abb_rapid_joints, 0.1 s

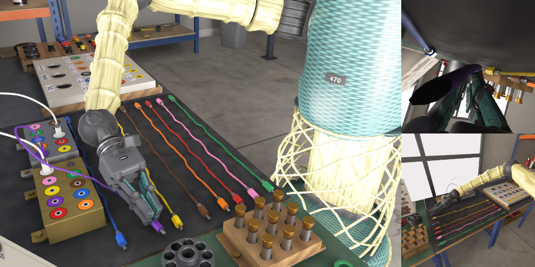R joints 108 42 49 92 13 -33 74, 846 -94 41, 18 89 -41, -98 20 0, 8. Torso joints 475. Base. Camera 1183 323 531, -66 -56 -51, -65 76 0
MoveAbsJ [107.5,42.5,48.8,91.9,12.6,-33.5,73.5], vmax, fine, tool0;
g_MoveTo 8.0;
Set_torso [475.1];
Set_base [0.0,0.0,0.0];

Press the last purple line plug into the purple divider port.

MoveAbsJ [115.1,38.5,42.3,90.7,9.8,-36.5,79.9], vmax, fine, tool0;
g_MoveTo 0.1;
